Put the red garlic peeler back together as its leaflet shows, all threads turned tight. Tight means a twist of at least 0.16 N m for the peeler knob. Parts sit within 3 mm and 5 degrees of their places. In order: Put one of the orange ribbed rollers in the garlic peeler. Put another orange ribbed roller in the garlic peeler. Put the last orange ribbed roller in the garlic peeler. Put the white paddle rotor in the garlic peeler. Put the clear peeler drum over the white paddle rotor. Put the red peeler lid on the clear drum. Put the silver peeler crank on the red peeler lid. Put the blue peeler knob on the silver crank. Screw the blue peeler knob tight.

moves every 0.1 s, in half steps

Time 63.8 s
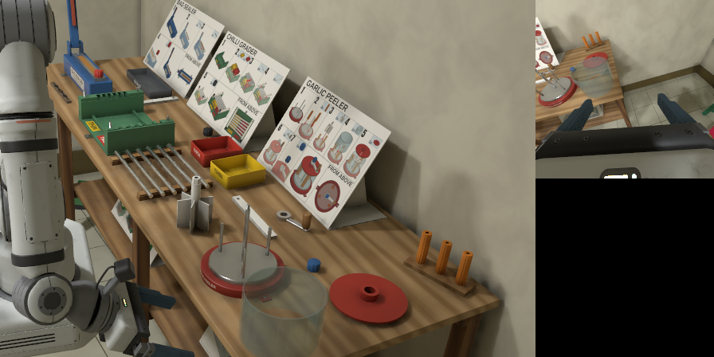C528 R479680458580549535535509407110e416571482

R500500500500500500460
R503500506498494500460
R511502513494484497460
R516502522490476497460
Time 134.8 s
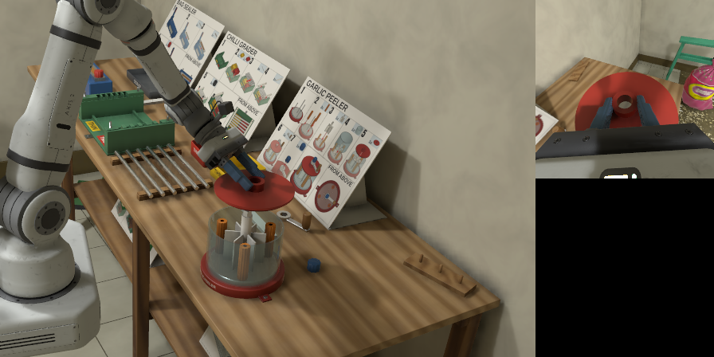C528 R507672570573552457449501414040e426571547

R486544503
R494538501
R496530502
R496526500
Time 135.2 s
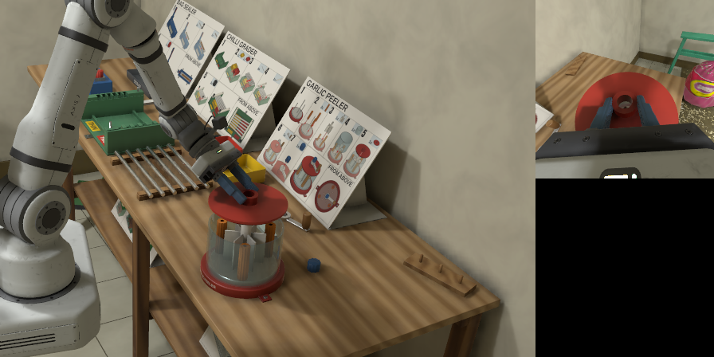C528 R505680571574553457449501414040e429574552

R498514500
hold
hold
hold
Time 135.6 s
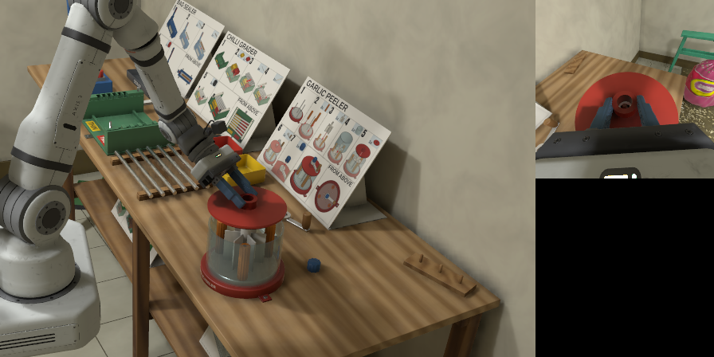C528 R504682571574553457449501414040e430575554

R502506500502500504500
R506512501503500508500
R506514501503500510500
R502514498505500511500
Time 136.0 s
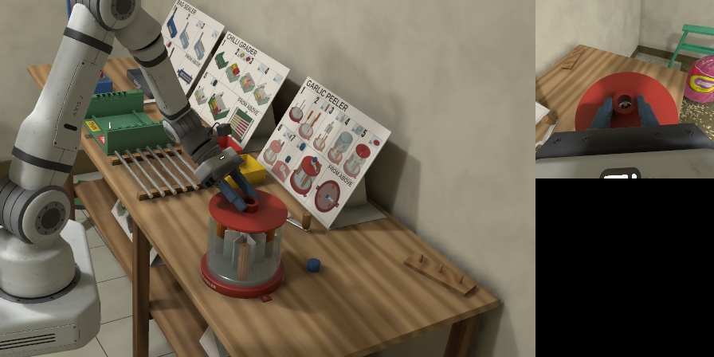C528 R505685571570558458449500414040e431575553

R500514498505498509500
R500512498505500507500
R500510500504500504500
R500506500
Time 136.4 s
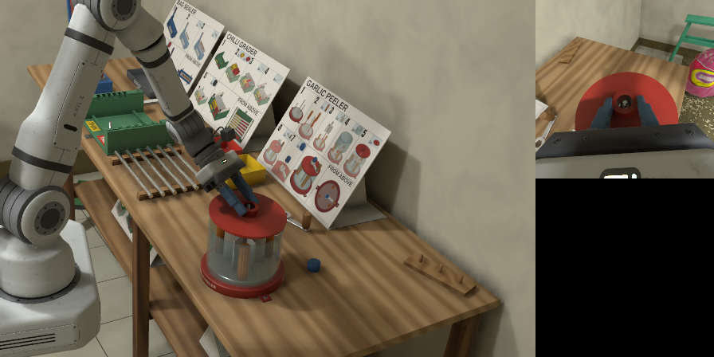C528 R506687571568562461450501414040e432575552

R498504500
R496504502
R496504502496500496500
R498502500493500489500
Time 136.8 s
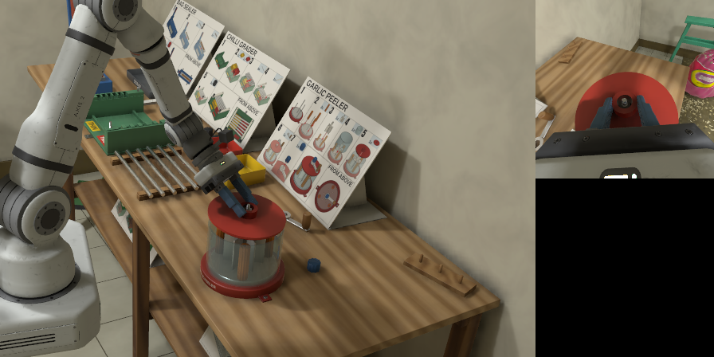C528 R505688571569560460450500414040e432575554

R500504500491500487500
R500504500493500487500
hold
R500500500498500498500
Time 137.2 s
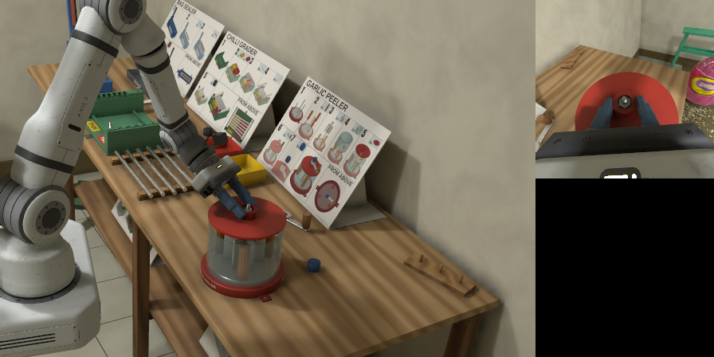C528 R505689571573554458450500414040e433578558

R500498500
hold
hold
R498504500
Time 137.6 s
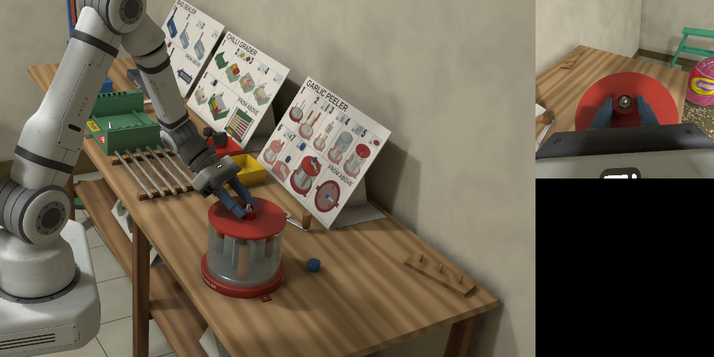C528 R505689571573554457449500414040e433578558

R498512500
R500514500
R500514500
R500514500
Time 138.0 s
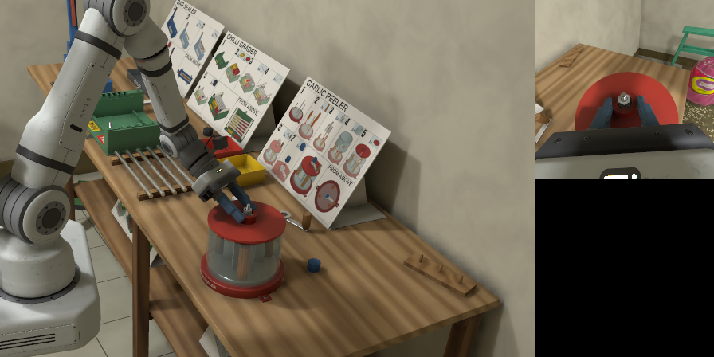C528 R505692571573554457449500414040e435579560

R500512500
R500506500
R500502500500500500518
hold
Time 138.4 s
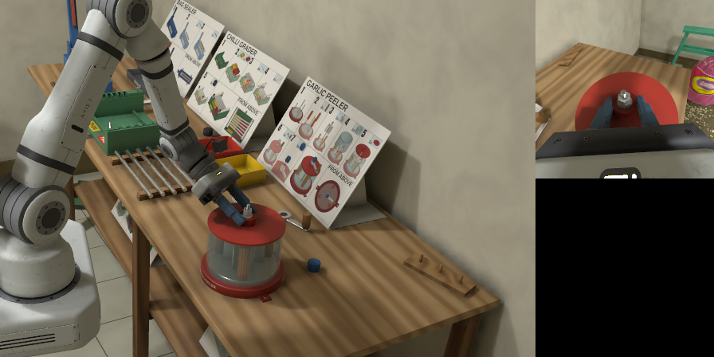C528 R505693571573553457450500414040e436580561

R498500500500500500500
hold
hold
hold
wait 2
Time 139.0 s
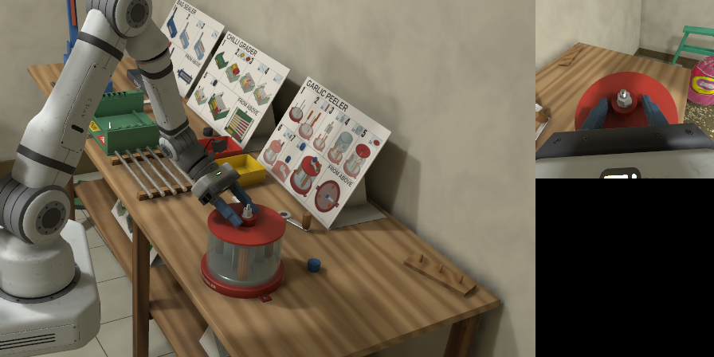C528 R505693571573553457450500414058e436580561

R491488505
R479474512500500500497
R466458519
R462452525
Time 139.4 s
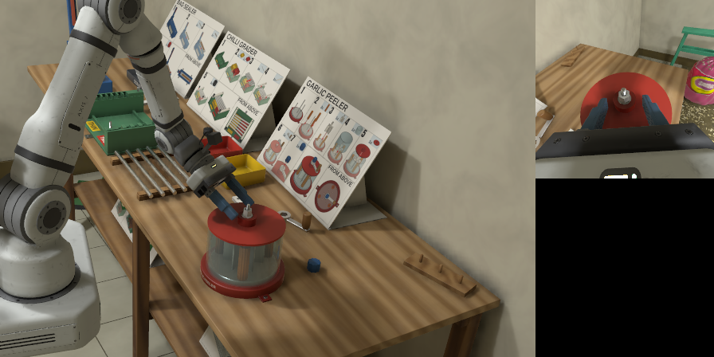C528 R501689573573553458450500414057e431578559

R465456533
R474466542500498500500
R489484553500494502500
R504502565500492504500
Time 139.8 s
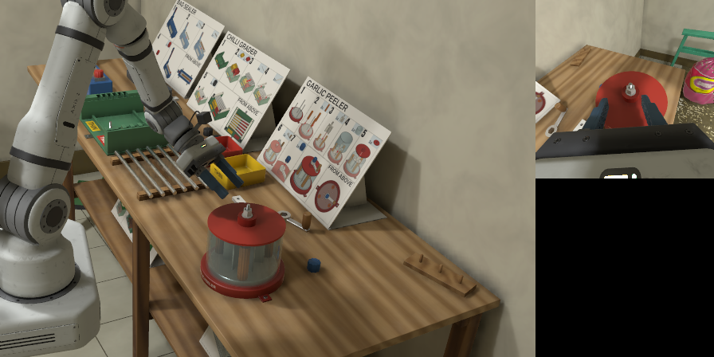C528 R495681582574554459451500413055e425575558

R517520580502490504500
R526532593502488502500
R529538599502486502500
R529540599500486502500
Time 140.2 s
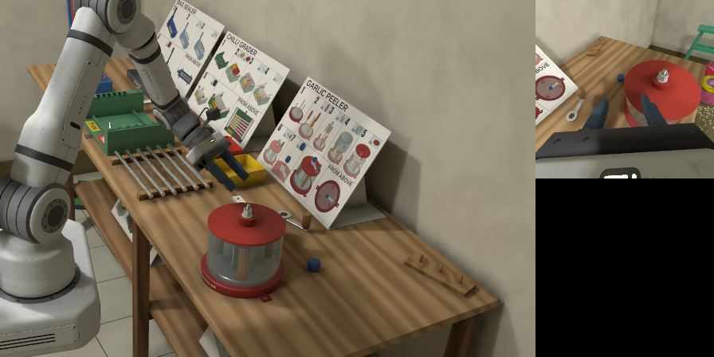C528 R500687600575556465458500409055e429582569

R529542597502486502500
R531546595502486502500
R533548595502486502500
R534548593502486500500
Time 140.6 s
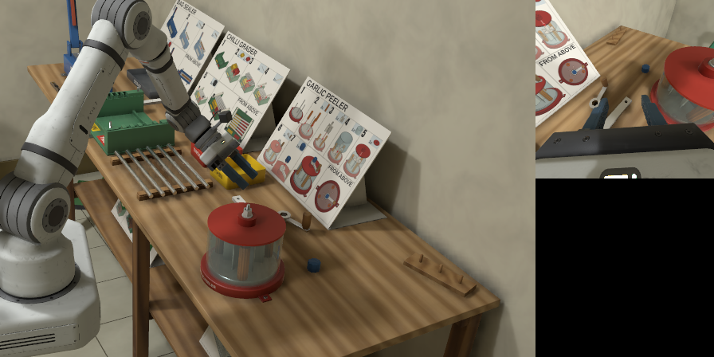C528 R506696620577557472467499406055e434594581

R532550589502484500500
R533550581502484500500
R535550559502488500500
R537548536502492500500
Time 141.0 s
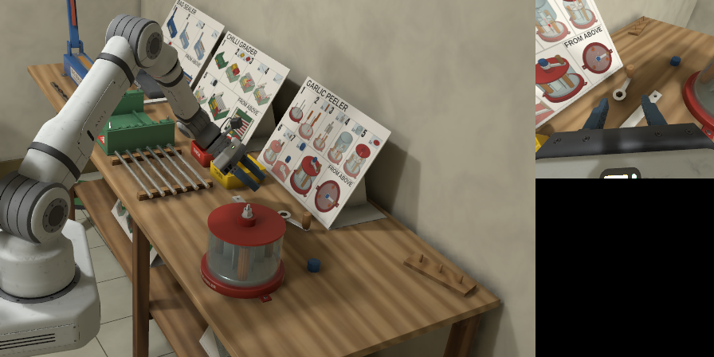C528 R513707637579558480476500403055e438606591

R533538515500494500500
R524528504
R512516499
hold
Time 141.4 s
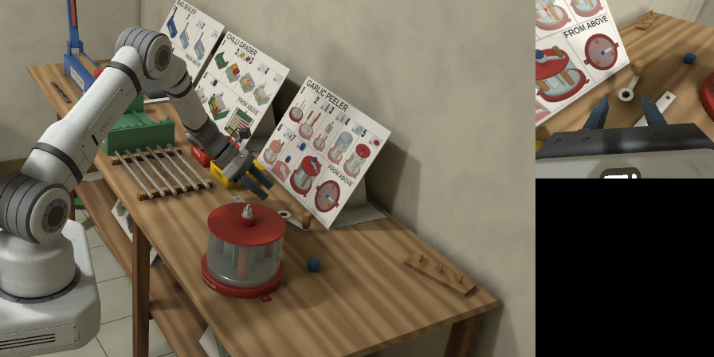C528 R519713639580558482478499402055e442612593

hold
hold
R512512495
R525526492
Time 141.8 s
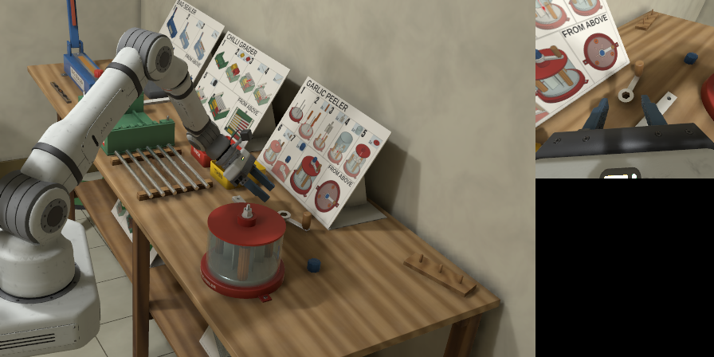C528 R520715638580557482478499402055e443612593

R535540489
R539542490
R535540489
R531534493
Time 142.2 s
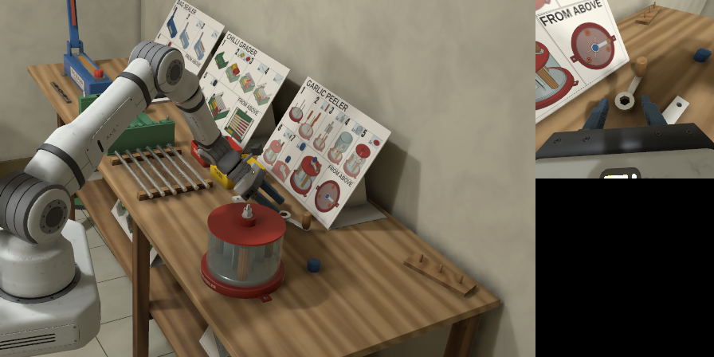C528 R528723636580558482478499402055e448619594

R525526494
R516520495
R508510499
hold
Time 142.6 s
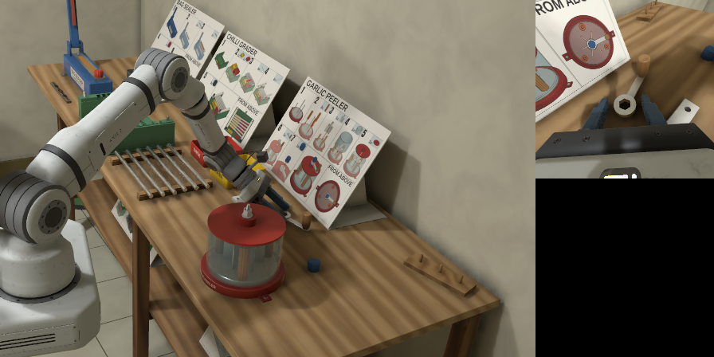C528 R531727635580557482478499402055e451623595

R500500500
R500500498502500500460
R500500498502500500460
R500500500500500500460
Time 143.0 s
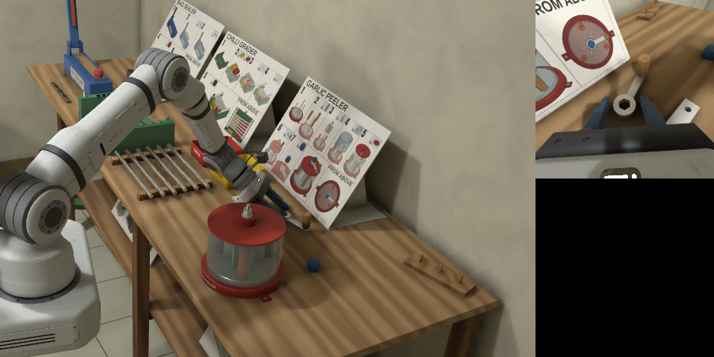C528 R531727635580558482478500402048e451623595

R500498500500500500460
R500500500500500500460
R500498500500500500465
hold
hold
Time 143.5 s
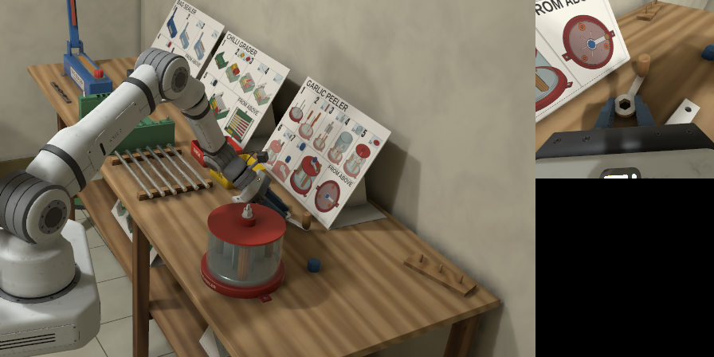C528 R531727635580558482478500402032e451623595

hold
R500484500
R500466498
R498448496
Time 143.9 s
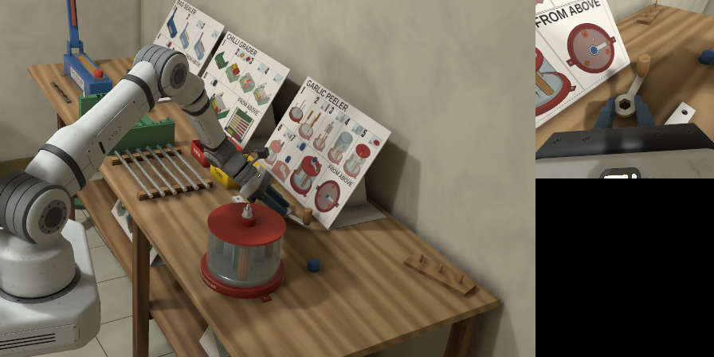C528 R531722635580558483479500402032e451621594

R497438490500502500500
R490430473498506500500
R484426452498510500500
R476428432500512500500
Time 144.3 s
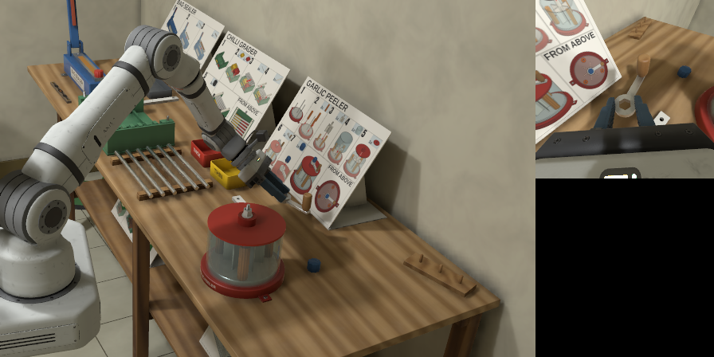C528 R529708628579558479474500403032e448609588

R471432419500514500500
R470434415498514502500
R467436417498514502500
R468438415498514500500
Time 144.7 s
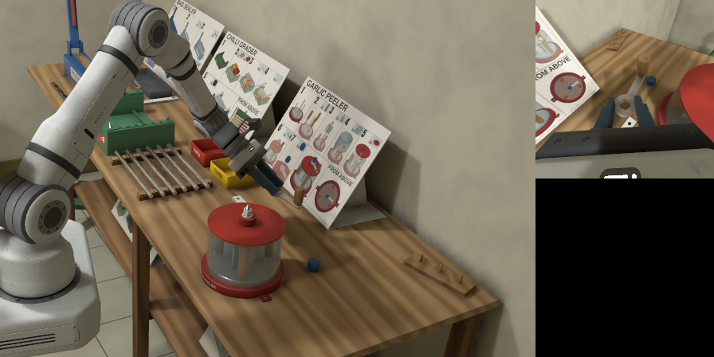C528 R522695611576558471465499406032e442594577

R466438411500514500500
R466440411500512500500
R464444410500512500500
R462448410498512500500
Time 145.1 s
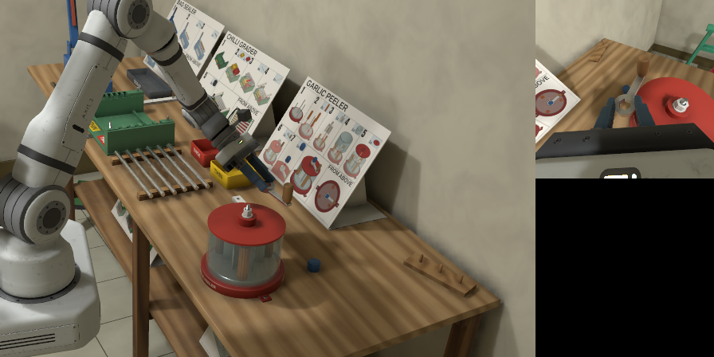C528 R515683592573558466458500409032e435581563

R462450410498512498500
R465454417500512498500
R469464427500512498500
R475484442500510498500
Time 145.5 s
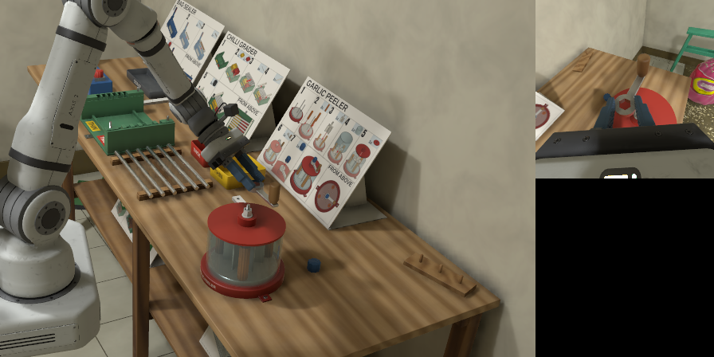C528 R507674575571557460451501413032e428573550

R482504456500508498500
R488524475
R493536487
R496538496
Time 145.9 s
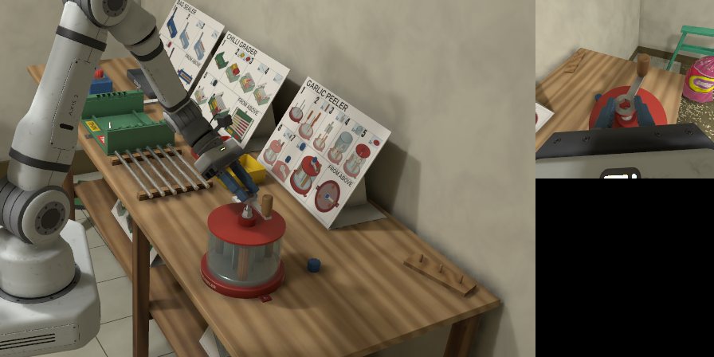C528 R505680570571557458448501414032e428573550

R498528498
R498516500
hold
hold
hold
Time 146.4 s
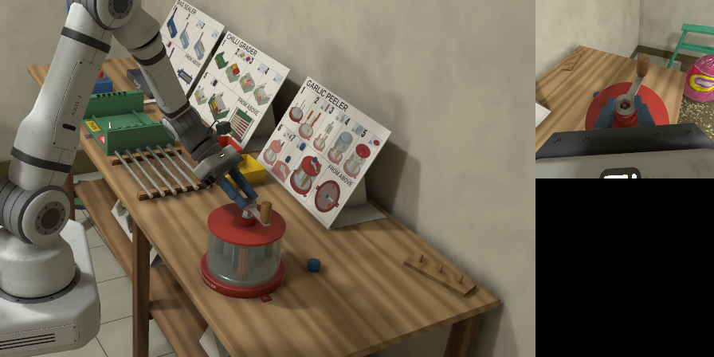C528 R505683570571557458448501414032e430574552

R502502500507500507500
R504506500515500513500
R502506496519500514500
R502506496517500512500
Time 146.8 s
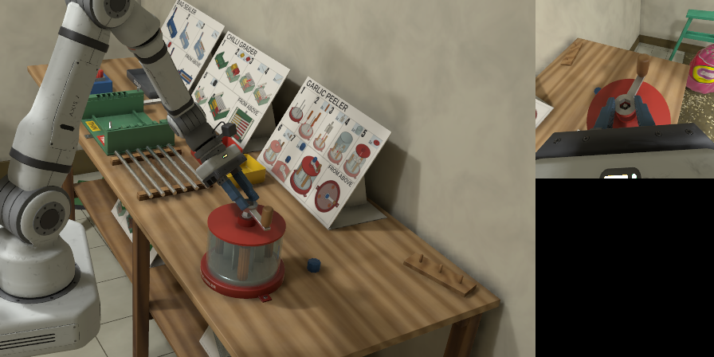C528 R506684570566565464448505415032e429573548

R500506498511500507500
R500506500
R498506504
R495504508498500500500
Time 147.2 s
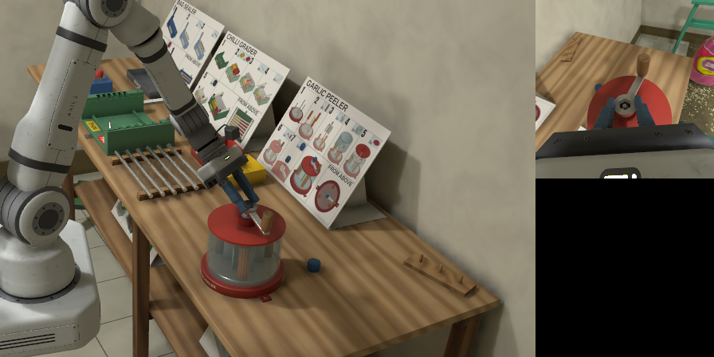C528 R506685570564569467448508415032e429572547

R495504506490500495500
R498504504485498491500
R500504504483498490500
R500506502485500491500
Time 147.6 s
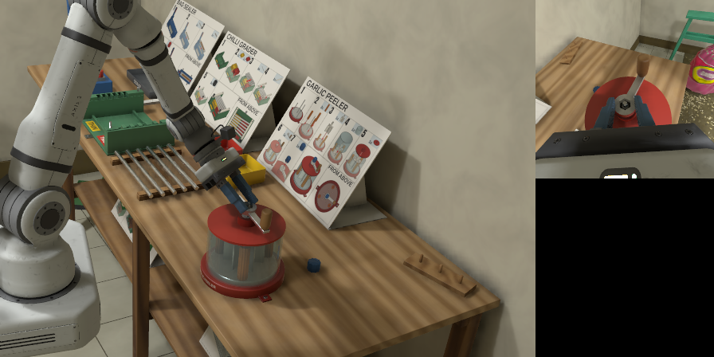C528 R505686571568562461449502414032e431574551

R500504500489500493500
hold
hold
R500506500
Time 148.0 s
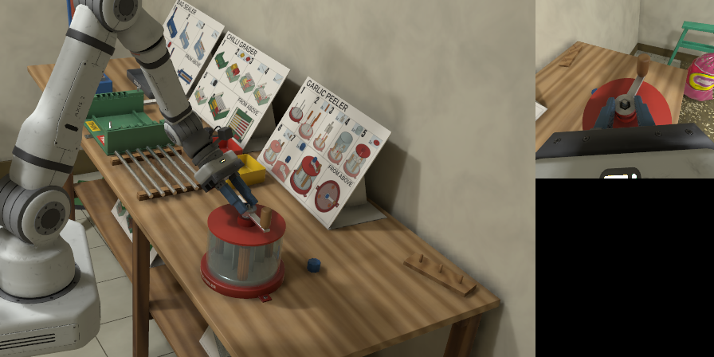C528 R505686571570558458449500414032e432576554

R502510500500498500500
R502508500
R500502500500500500522
hold
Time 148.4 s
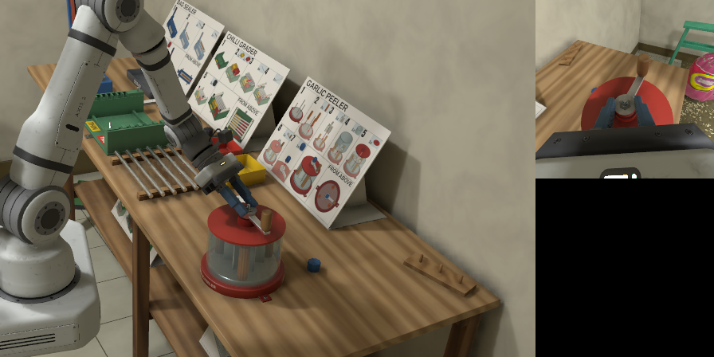C528 R506688571570558459449500414032e433576555

hold
hold
hold
hold
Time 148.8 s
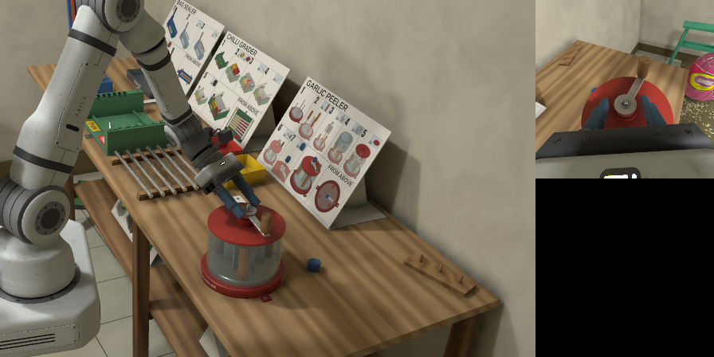C528 R506688571570558458449500414054e433576555

hold
hold
R489486505
R477470512
R466454519
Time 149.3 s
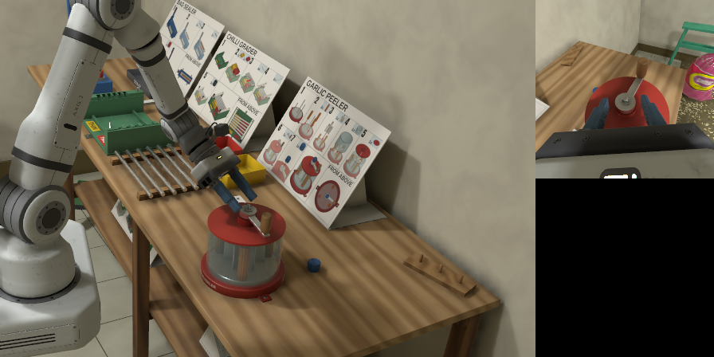C528 R502684572570558458449500414054e430575554

R464450523500500502500
R474456524501502508500
R492468519505502516503
R521484514506504525500
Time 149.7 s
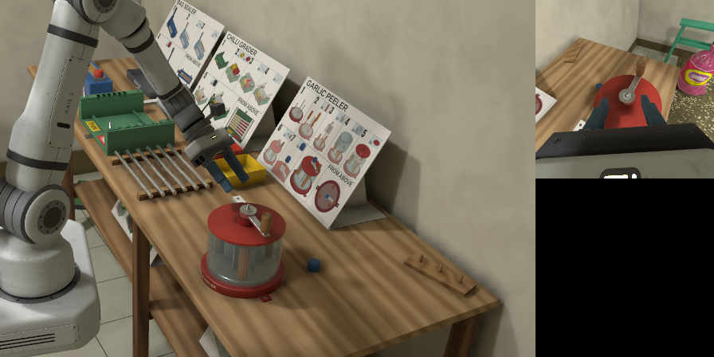C528 R498676577564565459448497414057e424571549

R543496512509502531500
R561504512511502535500
R572510509511500535500
R576520507513498535500
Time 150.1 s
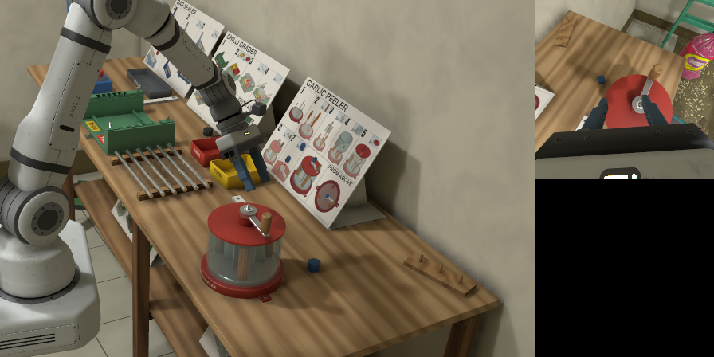C528 R511677579545581464449490415057e431573547

R574528507515496535500
R574538507517494534500
R578546507519494532500
R586552506519492532500
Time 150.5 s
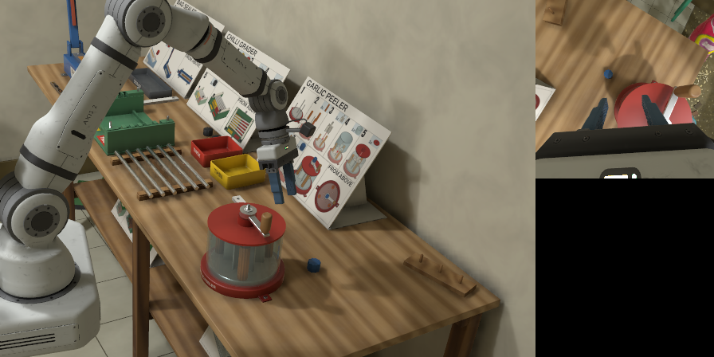C528 R528686580524594476455489411057e446580549

R588554502521490530500
R579560497524490528500
R563566496524490526500
R544572498522492520500
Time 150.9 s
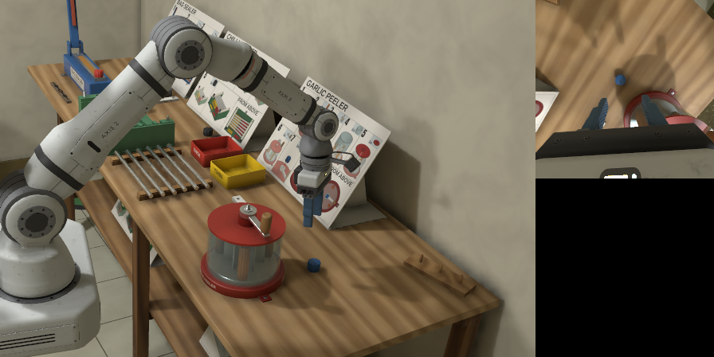C528 R543699580505600493463495407057e465593549

R530572499519494514500
R514558499511498507500
R506540501506498503500
R500520500
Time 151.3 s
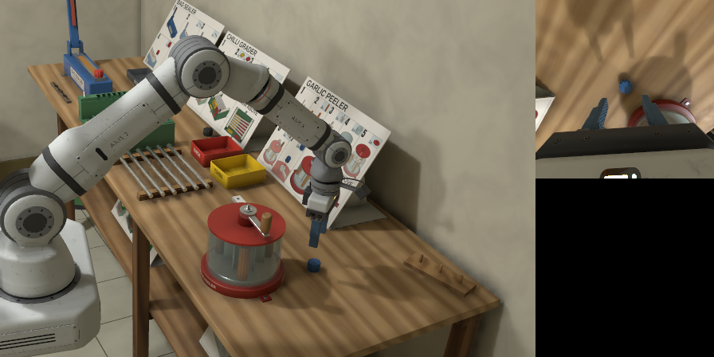C528 R546710580500600500466500406057e474601549

R498506500500500500500
hold
hold
R500518498
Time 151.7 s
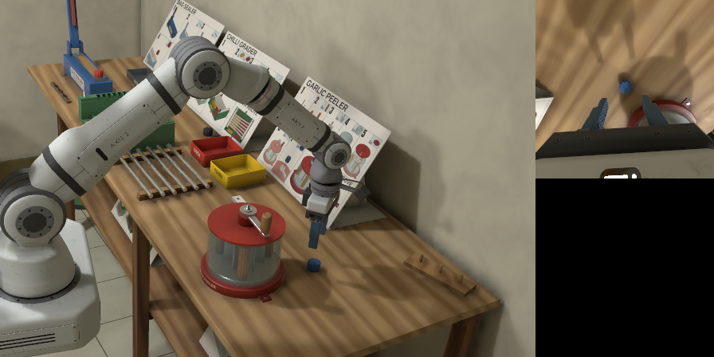C528 R546710580500600500465500406057e474602549

R502538496
R502554496
R500558496
R498556498
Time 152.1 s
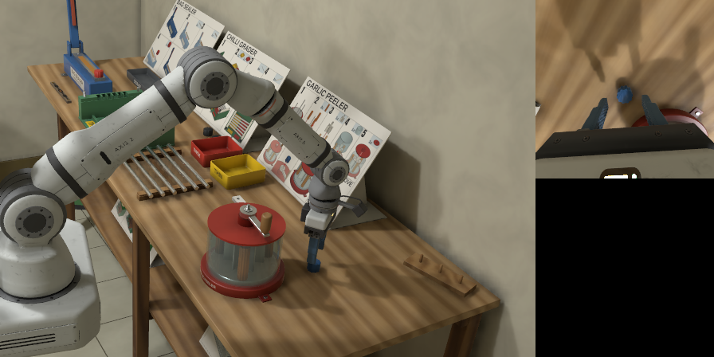C528 R546722579500600500465500406057e478606550

R500546498
R500536500
R500528500
hold
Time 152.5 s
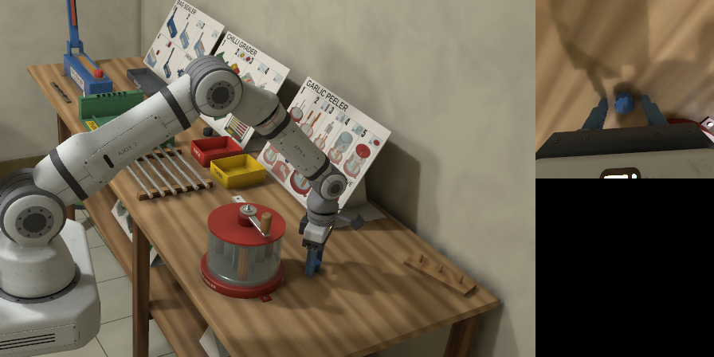C528 R546729579500600500465500406057e481611551

R500504500
hold
R498500500500500500460
R500500500500500500460
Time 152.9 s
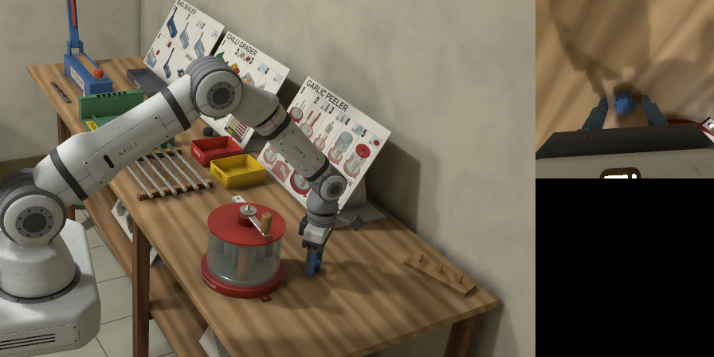C528 R546729579500600500465500406053e481611551

R500498500500500500460
R500498500500500500460
R500500500500500500461
hold
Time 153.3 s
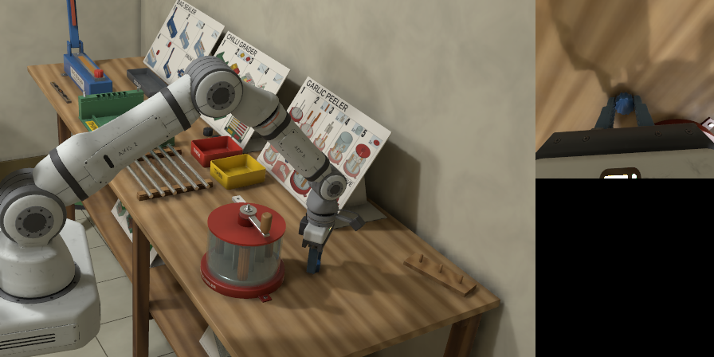C528 R546729579500600500465500406030e481611551

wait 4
R500484500
R500466500
R496446500
R490434499500498500500
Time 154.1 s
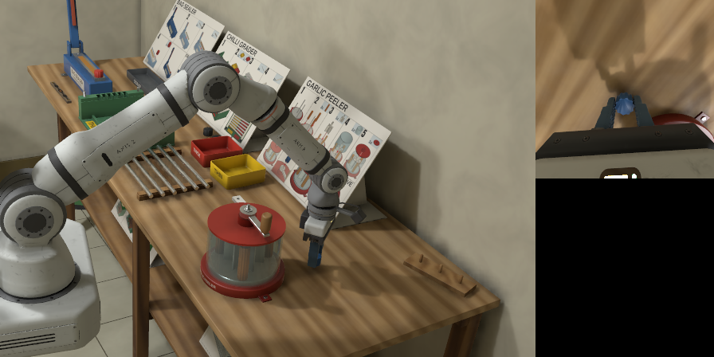C528 R546723579500600500465500406030e479608550

R476420498500492502500
R462410497498488502500
R460402496498484496500
R462402497501480492500
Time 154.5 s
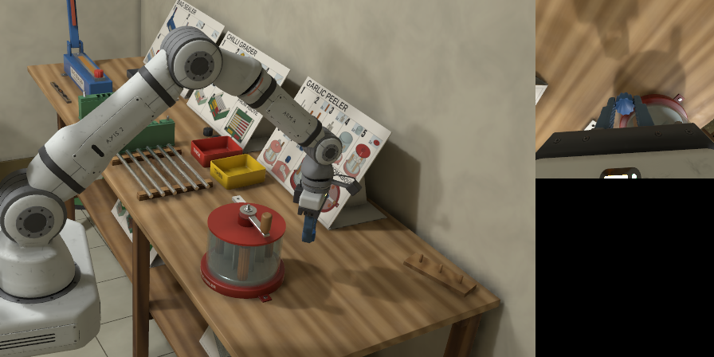C528 R540705579501600499473500404030e469595547

R462412497501480492500
R458426496501482494500
R440440493500484498500
R423446489500486504500
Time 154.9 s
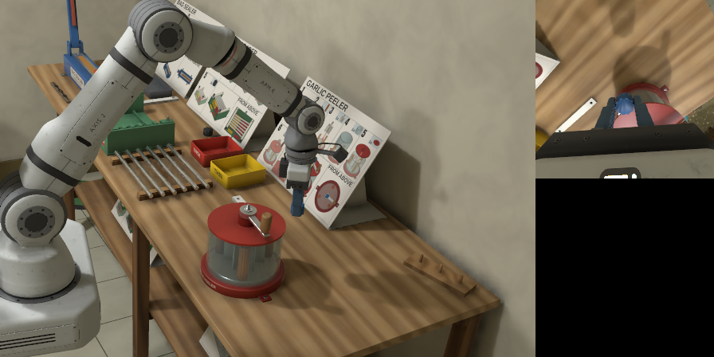C528 R530689578506600501486501401030e455583543

R411442486499486506500
R411438486499486508500
R419442487499488506500
R433448490497490506500
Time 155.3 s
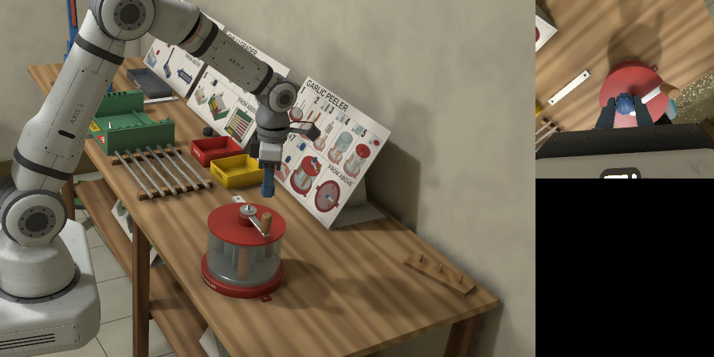C528 R512677575502600501496501400030e439573537

R450462493
R466474495500496504500
R482488496
hold
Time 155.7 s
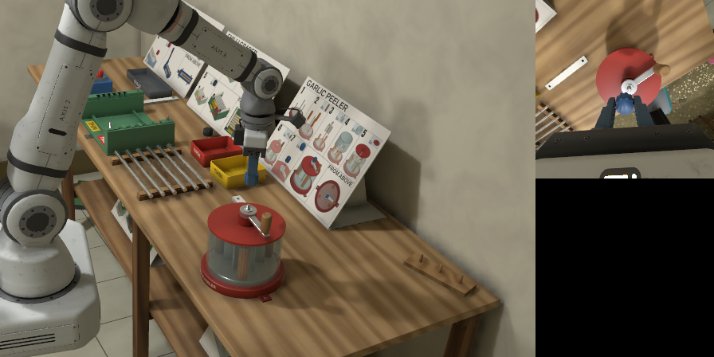C528 R504671573500600500499500400030e432570534

hold
hold
R500508496499500506500
R503518492501500512500
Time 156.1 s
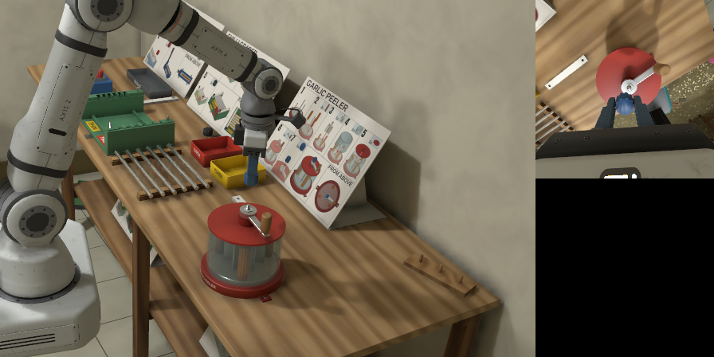C528 R504671573498600500499500400030e433570534

R503528490501500516500
R501532490500500520500
R499528492500500518500
R501522494501500512500
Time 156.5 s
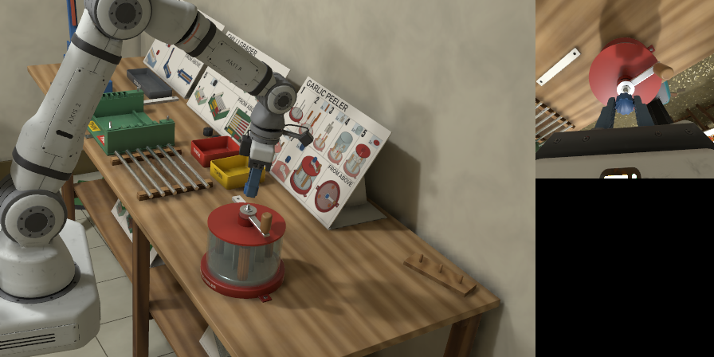C528 R505677571485599500499500400030e441573536

R500520496
R500522498500500502500
R502520498500500504500
R502516498499500506500
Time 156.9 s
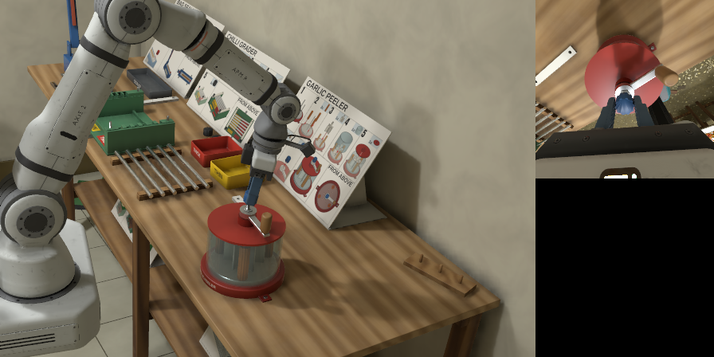C528 R505682571482598500499500400030e444575537

R500510500
R498508500
R494504499
R492504499500500498500
